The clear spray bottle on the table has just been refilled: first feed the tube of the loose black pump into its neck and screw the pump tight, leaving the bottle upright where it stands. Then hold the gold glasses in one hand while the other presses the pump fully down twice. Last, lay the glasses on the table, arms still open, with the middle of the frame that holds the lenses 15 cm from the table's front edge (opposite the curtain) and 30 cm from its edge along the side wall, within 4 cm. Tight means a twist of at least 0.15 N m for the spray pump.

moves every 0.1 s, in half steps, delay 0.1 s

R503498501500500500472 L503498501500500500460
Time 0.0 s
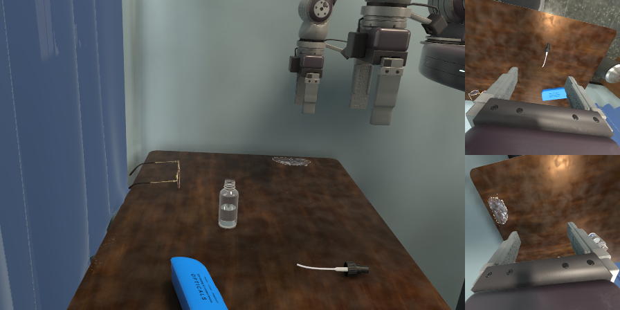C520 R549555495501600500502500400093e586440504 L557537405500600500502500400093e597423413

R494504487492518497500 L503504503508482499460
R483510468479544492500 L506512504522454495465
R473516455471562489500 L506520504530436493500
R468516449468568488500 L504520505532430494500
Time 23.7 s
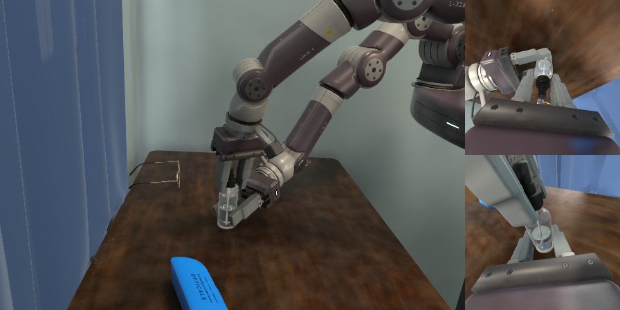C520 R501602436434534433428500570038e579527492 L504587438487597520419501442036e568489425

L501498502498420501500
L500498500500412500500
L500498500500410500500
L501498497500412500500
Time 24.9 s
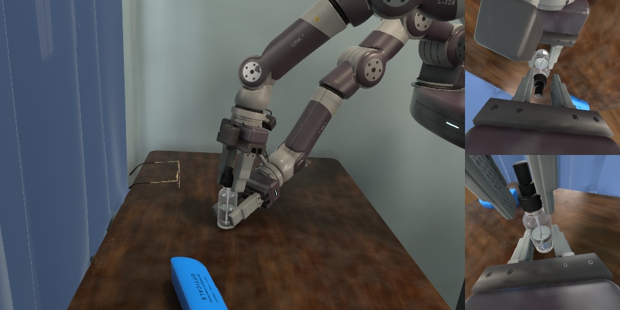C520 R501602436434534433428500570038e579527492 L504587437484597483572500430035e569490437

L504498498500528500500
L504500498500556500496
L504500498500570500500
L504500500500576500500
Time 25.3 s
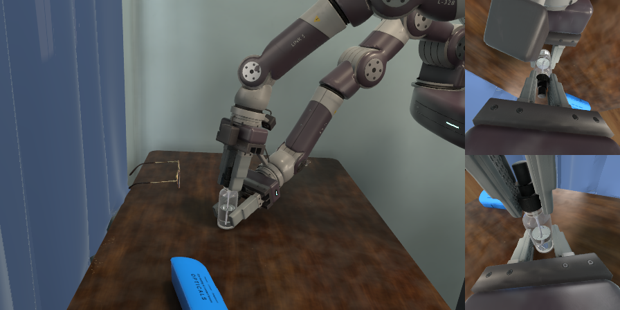C520 R501602436434534433428499570038e579527492 L503586438479597488554501416025e570487435

L504500500499578498500
L504500500499578498500
L504500500500578500500
L506500499500576500500
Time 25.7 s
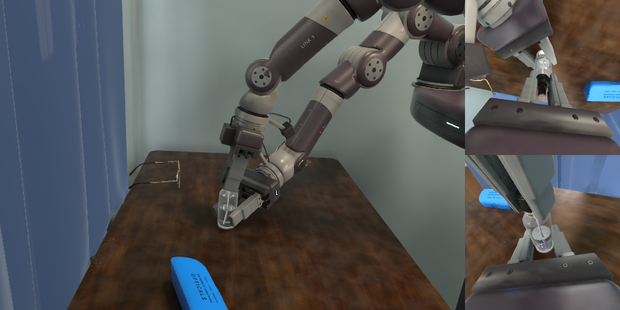C520 R501602436434535433428499570038e579527492 L503586438476597500501500400025e570485431

L507500501500578500500
L507500501501578497500
L506500499501576497500
L506500499500578500500
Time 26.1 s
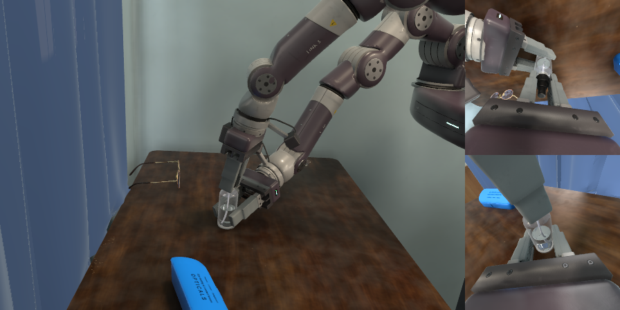C520 R501602436434535433428499570038e579527492 L503587438479597513447500415025e569486427

L506500499500574500500
L506500499500562500500
L506500499502542499511
L504500500502504499500
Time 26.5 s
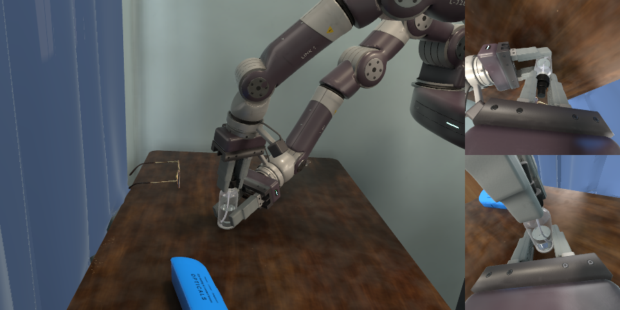C520 R501602436434535433428499570038e579527492 L504587438487597521414500449025e567490424

L503498501500466500500
L501496502500436500500
L502498499500420500500
L502498499500414500500
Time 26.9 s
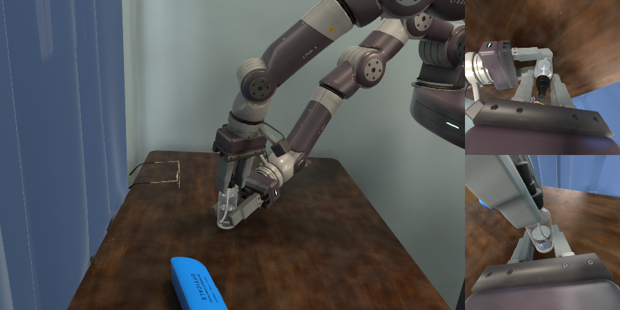C520 R501602436434534433428500570038e579527492 L504587438481597515439500421036e569486426

L502498499500412500500
L500498500500410500500
L502498499498410501500
L503498497497412499500
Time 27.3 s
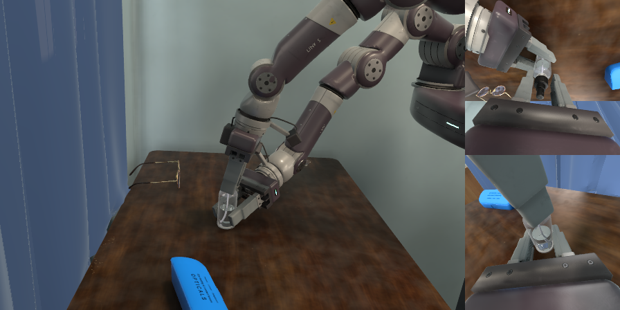C520 R501602436434534433428500570038e579527492 L504587438476597500500500400036e570484431

L502498499500412500500
L502498499500410500500
L502498499500414500500
L502498499501428502500
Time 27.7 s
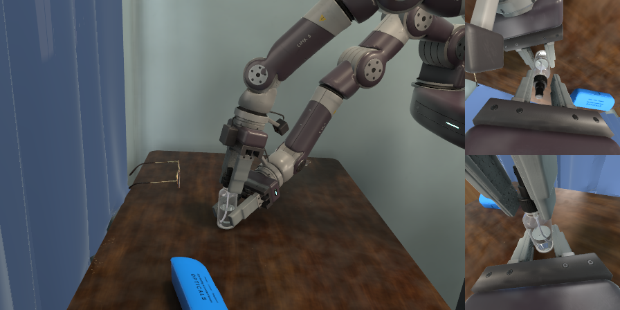C520 R501602436434534433428500570038e579527492 L504587437480597487553500415036e569488436

L503498501499450503487
L503498501500486500500
L505498498499520498500
L505500498500544500496
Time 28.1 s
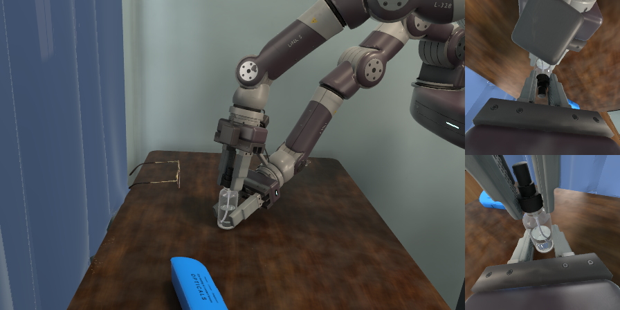C520 R501602436434534433428499570038e579527492 L503587438483597483572500431025e569489437

L505500498500558500500
L504500498499562498500
L504500498499562498500
L504500500499562498500
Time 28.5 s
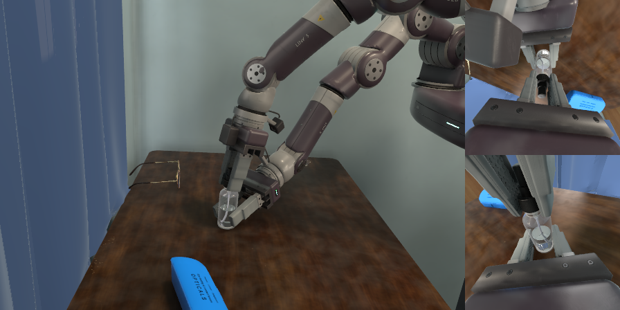C520 R501602436434535433428499570038e579527492 L503587438477597492534501406025e570486434

L504500500499562498500
L506500499499562498500
L506500499501560497500
L506500499501550497500
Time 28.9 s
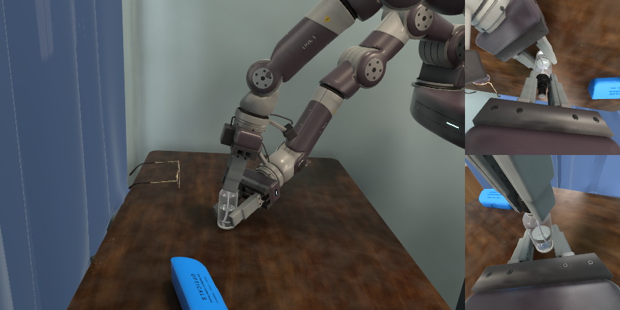C520 R501602436434535433428499570038e579527492 L503587438476597502490500400025e570485431

L506500499500542500500
L506500499500546500500
L506500499501556497500
L504500500499562498500
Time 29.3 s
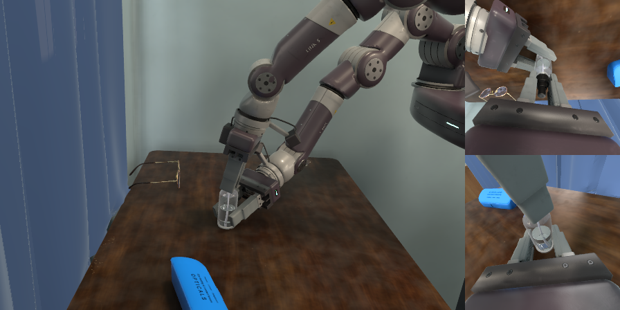C520 R501602436434535433429499570038e579527491 L503587438478597510458500409025e570485428

L504500500500564500500
L504500500500562500500
L504500500500560500500
L504500500500556500500
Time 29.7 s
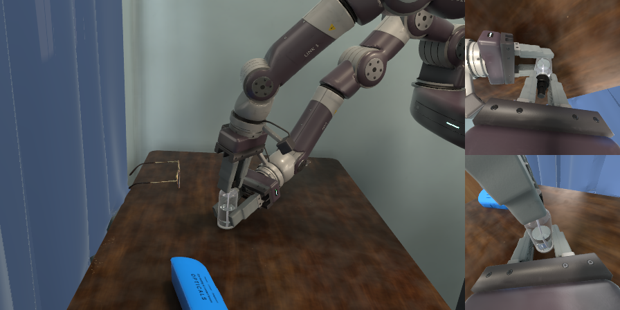C520 R501602436434535434429500571038e579527491 L504587438485597518423500436025e568488425

L503500501503550501500
L503500503503532501500
hold
hold
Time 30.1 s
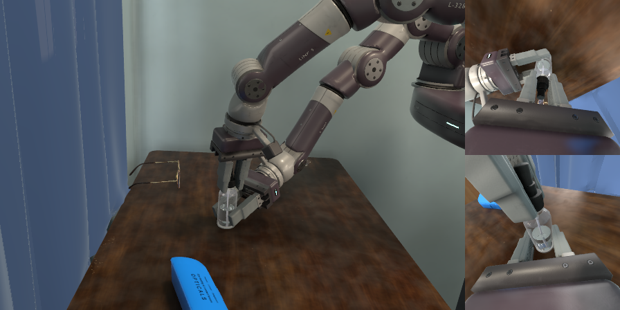C520 R501602436434535434429500571038e579527492 L504587437489597521411500454025e567490424

R501498497500496500514 L503500503500502500513
hold
hold
hold
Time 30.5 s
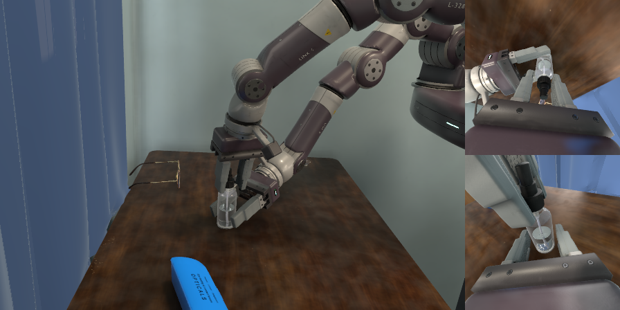C520 R501602436435535433428500570052e579527492 L504587438489597521411500455038e567490424

R507494506500500500510 L503492501502500499506
R525488531 L504466498499494498500
R539480561497502497500e520466535 L504442494497486499500e504482500
R530474585494506492500 L501442497497470499500
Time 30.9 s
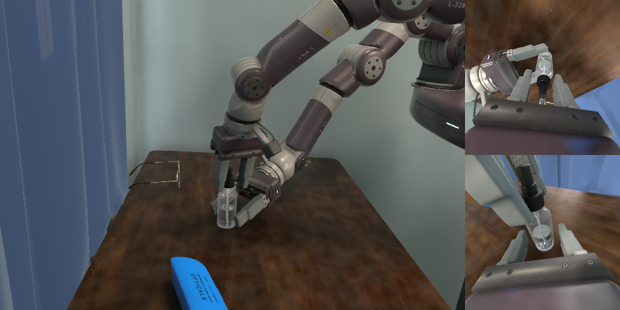C520 R504601440435535433428501570062e581523495 L504583437489597521412501452044e569486424

R511476598493510485500e514466555 L500460500497454499500
R493476606492514482500e506466557 L495470502497444499500e501482506
R486480610493518479460 L494476501497442499460
R473482611494520476460 L494482501497436499460
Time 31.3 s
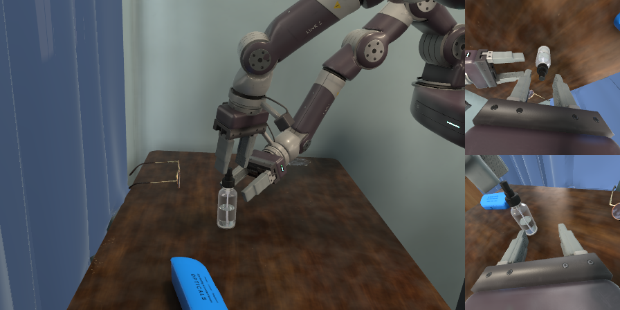C520 R505596461433539436435512575061e582515507 L503575437484598515433500426044e572481426

R460480610496522476473 L493482503498432501468
R448486605498524477500 L494486505502430504500
R436488597502524479500 L493486503502436505500
R424490589503526481500 L496490502502458504500
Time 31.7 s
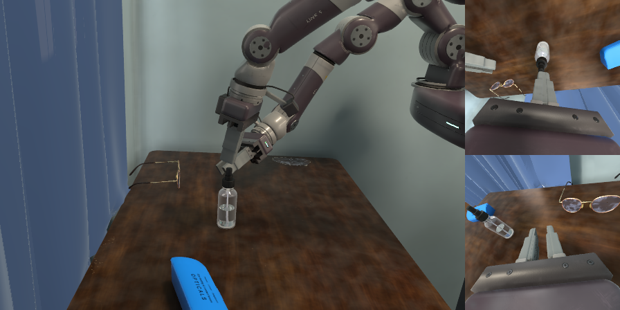C520 R496593484431549446451524584020e577509517 L501572438478597505477500403000e574478429

R414494581506528484500 L500496500501484502500
R405496571508528488500
R394496566508528490500
R394496561509530496500
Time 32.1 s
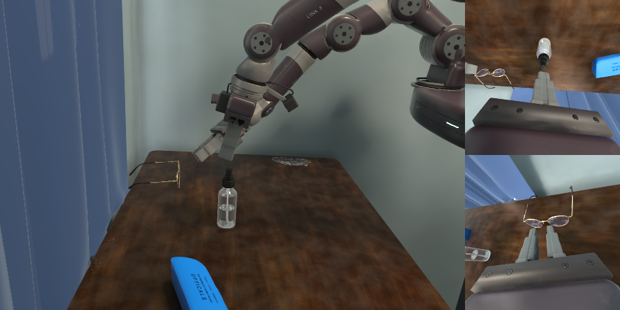C520 R476592500429558461471526592020e567512520 L501571438476597503489500401000e574478430

R398496557509532500500
R434496539507522501500
R476496515503510503500
hold
